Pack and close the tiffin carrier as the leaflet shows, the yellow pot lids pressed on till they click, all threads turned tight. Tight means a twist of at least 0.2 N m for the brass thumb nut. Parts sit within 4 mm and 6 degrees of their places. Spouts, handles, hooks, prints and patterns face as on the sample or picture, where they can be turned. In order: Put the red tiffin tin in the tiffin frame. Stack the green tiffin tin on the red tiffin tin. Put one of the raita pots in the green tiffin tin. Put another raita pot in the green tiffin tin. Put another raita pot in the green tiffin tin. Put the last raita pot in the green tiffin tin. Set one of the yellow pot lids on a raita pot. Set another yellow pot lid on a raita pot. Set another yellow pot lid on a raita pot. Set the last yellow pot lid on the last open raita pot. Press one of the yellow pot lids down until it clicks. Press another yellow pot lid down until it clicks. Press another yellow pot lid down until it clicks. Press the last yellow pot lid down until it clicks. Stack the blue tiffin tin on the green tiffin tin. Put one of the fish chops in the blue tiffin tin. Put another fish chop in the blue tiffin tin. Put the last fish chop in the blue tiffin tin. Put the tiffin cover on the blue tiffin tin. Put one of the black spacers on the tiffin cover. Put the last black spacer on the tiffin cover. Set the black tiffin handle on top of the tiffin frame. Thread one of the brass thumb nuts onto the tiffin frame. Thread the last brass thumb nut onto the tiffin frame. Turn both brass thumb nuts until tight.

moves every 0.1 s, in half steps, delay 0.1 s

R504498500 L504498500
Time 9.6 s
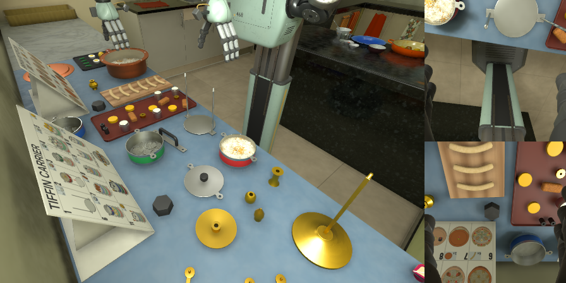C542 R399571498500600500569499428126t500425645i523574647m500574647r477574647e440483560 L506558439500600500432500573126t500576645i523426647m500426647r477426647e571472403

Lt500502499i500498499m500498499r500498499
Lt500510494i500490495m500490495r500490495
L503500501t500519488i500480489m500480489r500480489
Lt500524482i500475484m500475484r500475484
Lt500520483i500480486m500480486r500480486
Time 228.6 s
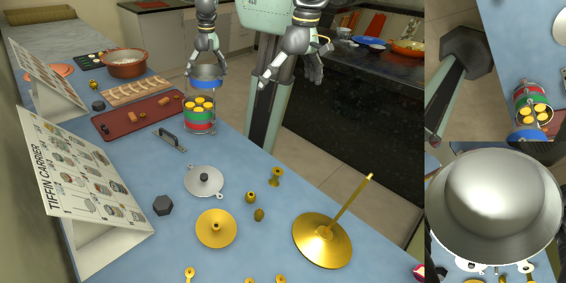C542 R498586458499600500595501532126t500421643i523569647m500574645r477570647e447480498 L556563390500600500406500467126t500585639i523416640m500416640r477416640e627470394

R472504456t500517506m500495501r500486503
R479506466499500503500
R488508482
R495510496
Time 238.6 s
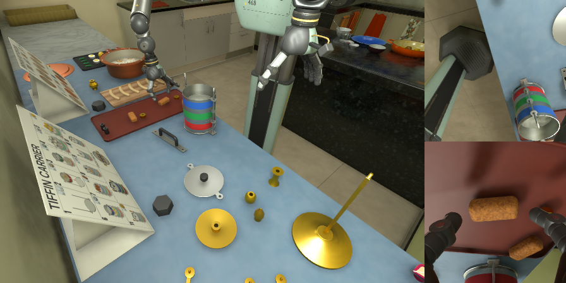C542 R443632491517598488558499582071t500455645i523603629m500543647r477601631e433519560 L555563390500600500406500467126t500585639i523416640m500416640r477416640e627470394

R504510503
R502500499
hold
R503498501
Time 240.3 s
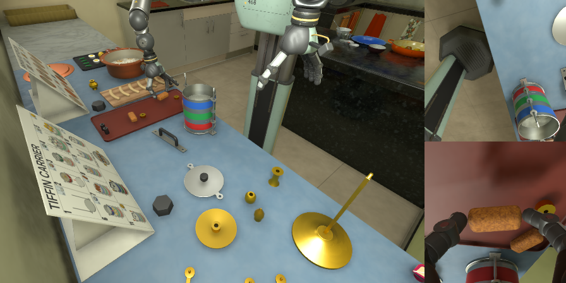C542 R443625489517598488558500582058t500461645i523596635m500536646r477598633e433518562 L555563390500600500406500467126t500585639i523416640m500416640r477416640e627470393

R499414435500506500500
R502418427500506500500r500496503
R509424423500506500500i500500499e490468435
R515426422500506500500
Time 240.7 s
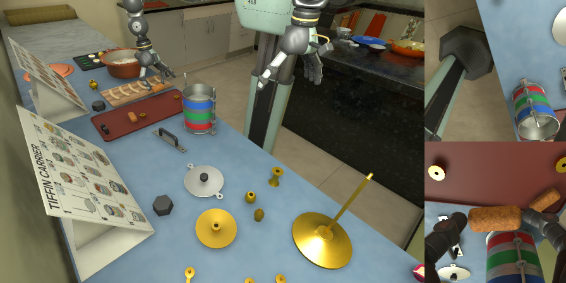C542 R442607474516598487562500579058t500461645i523594636m500536646r477595635e431513555 L555563390500600500406500467126t500585639i523416640m500416640r477416640e627470393

R526426421500506500500
R537432424500506500500i500500501
R550436428500506500500
R563440435500506500500
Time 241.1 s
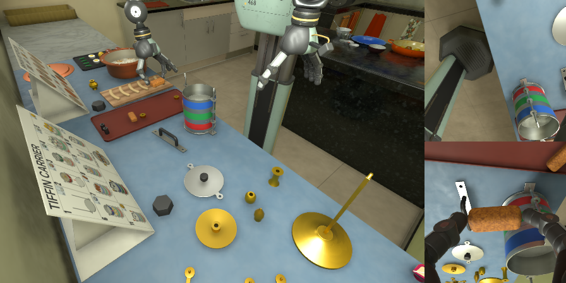C542 R448592457516598487565500576058t500461645i523596635m500536646r477593636e430506540 L555563390500600500406500467126t500586639i523416640m500416640r477416640e627470394

R580448446499506498500i500502498e509472432
R591458458499506498500e510476438
R601472476500506500500e509484445
R606490491500506500500e508496451
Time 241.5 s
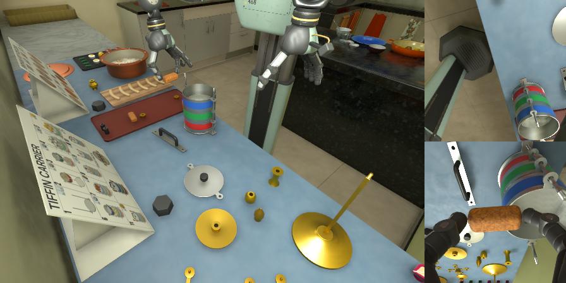C542 R466582446515598486569500573058t500461645i523594637m500536646r477593636e432500526 L555563390500600500406500467126t500586639i523416640m500416640r477416640e627470394

R603508502499506498500e510502451
R592528512499504498500
R567540514
R543546513500502500500
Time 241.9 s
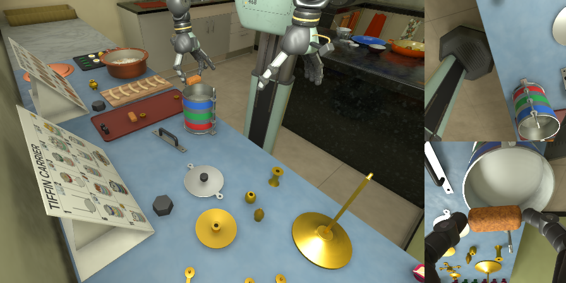C542 R487586446515598485571500570058t500461645i523593637m500536646r477593636e434500516 L556563390500600500406500467126t500586639i523416640m500416640r477416640e627470393

R519538510
R507526505
R502512504
hold
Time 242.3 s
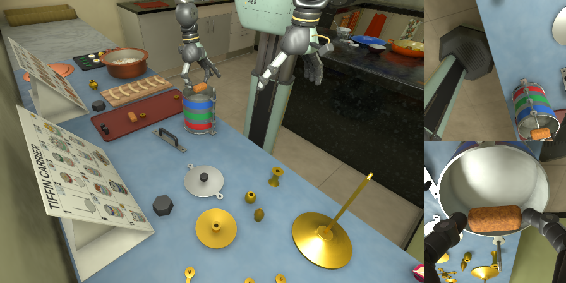C542 R491593448514598485572500569058t500461645i523593637m500536646r477593636e434505512 L555563390500600500406500467126t500586639i523416640m500416640r477416640e627470393

hold
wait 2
R499498503
hold
hold
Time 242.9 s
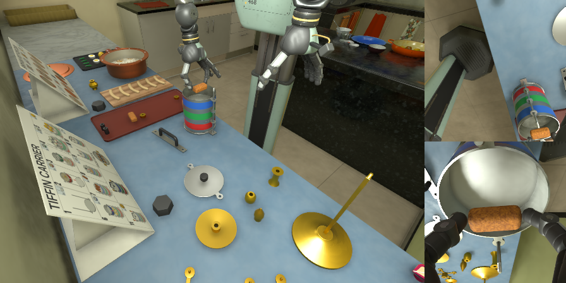C542 R491593448514598485572500569058t500461645i523593637m500536646r477593636e434505512 L555563390500600500406500467126t500586639i523416640m500416640r477416640e627470393

hold
R505504497
R513512491
R518526483500498500500
R523538479
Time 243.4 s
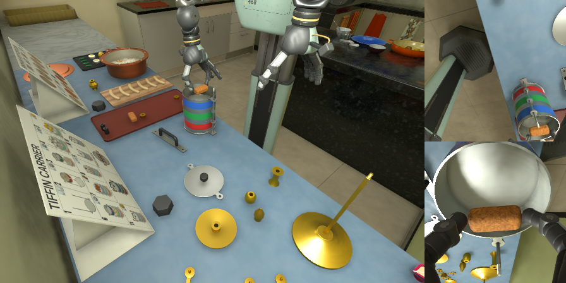C542 R493595446515598485572500570058t500461645i523593637m500536646r477593636e434506510 L555563390500600500406500467126t500586639i523416640m500416640r477416640e627470393

R518540483500498500500
R511538492
R504528500
R499518503
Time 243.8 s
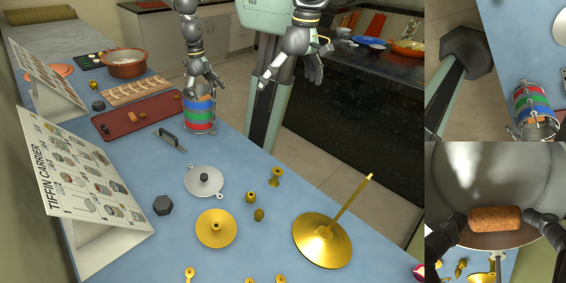C542 R496604443515598486571499571058t500461645i523593637m500536646r477593636e437511504 L556563390500600500406500467126t500585639i523416640m500416640r477416640e627470393

R499512503
R502510504
R501504502
hold
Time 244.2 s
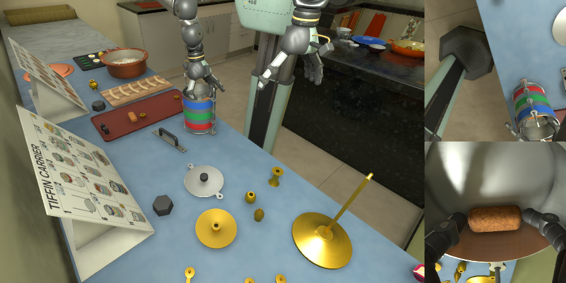C542 R496607443515598486571499571058t500461645i523594636m500536646r477593636e437514504 L556563390500600500406500467126t500585639i523416640m500416640r477416640e627470393

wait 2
Rt500502500i500502499m500497500
Rt500501500i500501499m500499500
Rt500499500i500501500m500501500
hold
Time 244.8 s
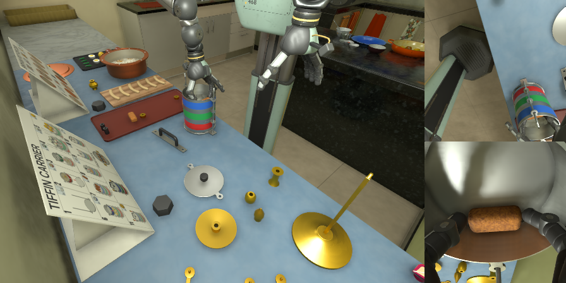C542 R496607443515598486571500570058t500461645i523595636m500536646r477593636e437514504 L555563390500600500406500467126t500585639i523416640m500416640r477416640e627470393

Rt500499500i500499501m500501500
Rt500498500i500499501m500501500
Rt500498500m500502500
Rt500498500m500503500
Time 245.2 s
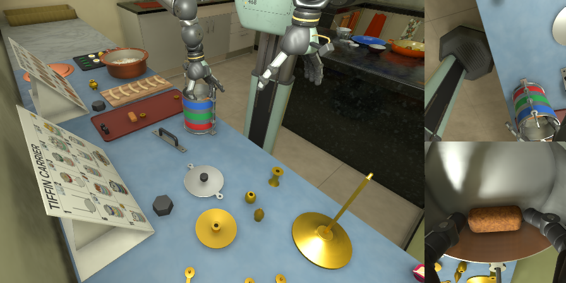C542 R496607443515598486571500570060t500459645i523594636m500538646r477593636e437514504 L556563390500600500406500467126t500586639i523416640m500416640r477416640e627470393

hold
hold
Rm500502500
Ri500499500
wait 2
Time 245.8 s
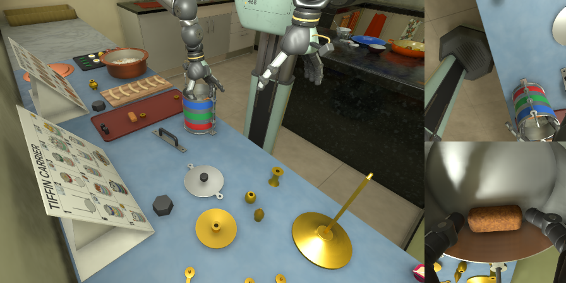C542 R496607443515598486571500570064t500458645i523594636m500539646r477593636e437514504 L555563390500600500406500467126t500585639i523416640m500416640r477416640e627470393

R501492502e497490499
R501482502i500501499
R501464502498498501500
R497446504500496500500i500504497m500503500
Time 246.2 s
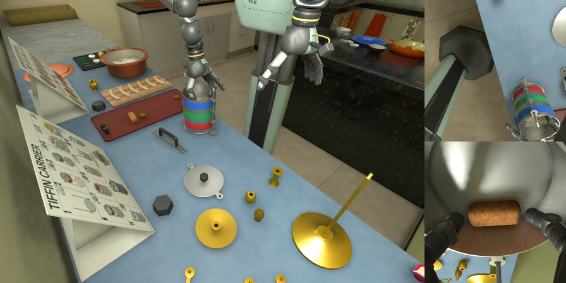C542 R496604443515598486571500571064t500458645i523590639m500539646r477593636e437512504 L555563390500600500406500467126t500585639i523416640m500416640r477416640e627470393

R481424508500486500500i500507495m500502500r500503498
R465416514501476502500i500509494m500501500r500506496
R446424526501470502500i500508494m500499500r500507495
R433440540501468502500i500507494r500505495e487464566
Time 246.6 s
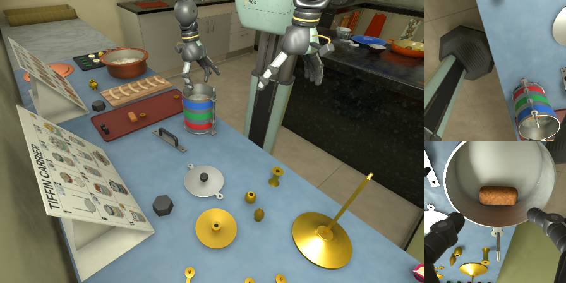C542 R490588445516598487561500579066t500458645i523596635m500541646r477598634e435503509 L556563390500600500406500467126t500586639i523416640m500416640r477416640e627470393

R431464553501468502500i500504496r500503497e484476576
R435490566503468501500i500504496r500503497e487482577
R446516577502466499500e492488574
R457536582500466500500i500506494
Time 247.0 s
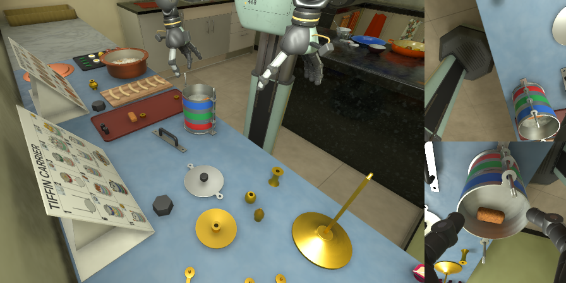C542 R475583457518598492540500592065t500458645i523598634m500541646r477601630e432497526 L555563390500600500406500467126t500585639i523416640m500416640r477416640e627470394

R472556583500464500500i500507494
R485570578500464500500
R495580566500464500500i500504496
R501586554500464500500i500501499
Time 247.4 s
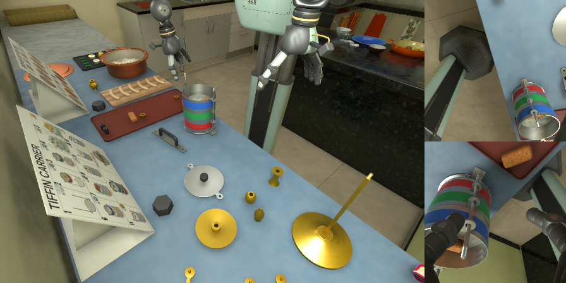C542 R470596474520598497514500599065t500458645i523603629m500541646r477602629e430502541 L555563390500600500406500467126t500586639i523416640m500416640r477416640e627470393

R504590541500466500500
R505592531502470499500
R506580520500478500500
R504562512500486500500
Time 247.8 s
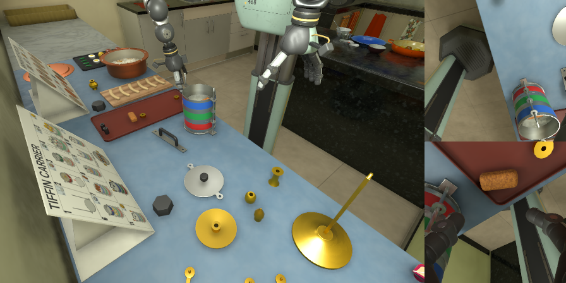C542 R470616482521598503489499599065t500458645i523603629m500541646r477602629e430512542 L555563390500600500406500467126t500586639i523416640m500416640r477416640e627470393

R502542508
R502524504
R504510503
R503502501
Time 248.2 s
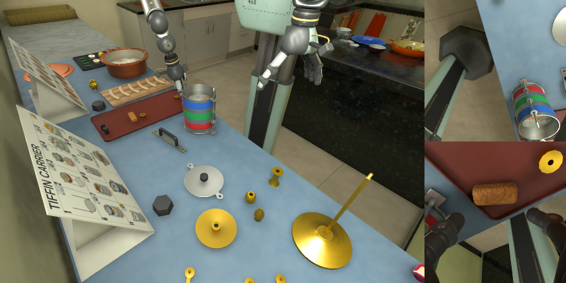C542 R470625483521598504485499599065t500458645i523603629m500541646r477602629e430517539 L555563390500600500406500467126t500586639i523416640m500416640r477416640e627470393

hold
hold
R498510501t500497500m500503500
R495524503
R496536505498502501500
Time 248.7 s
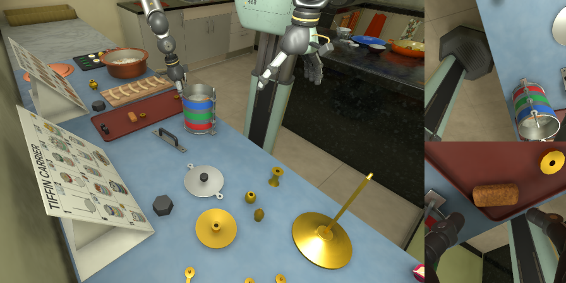C542 R470626483521598504485500599065t500457645i523603629m500541646r477602629e430517539 L555563390500600500406500467126t500586639i523416640m500416640r477416640e627470393

R497544504498504501500
R499534503
R500522500
hold
